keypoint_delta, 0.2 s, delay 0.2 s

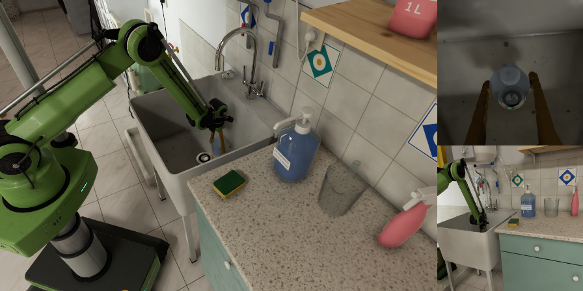R -2 1058 1039, 0 100 0, 61 0 -79, 86. Camera 1112, 0 71 70, 100 0 0

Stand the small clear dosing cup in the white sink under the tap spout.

R501502500505500492494500507
